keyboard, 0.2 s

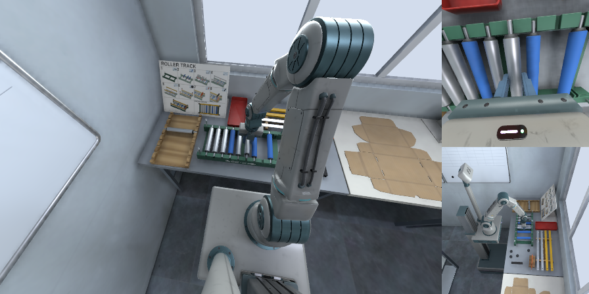R 144 660 441, 0 100 0, 99 0 -14, 27. Base. Camera 731, 0 85 52, 100 0 0

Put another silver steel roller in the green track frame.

> f2 x27
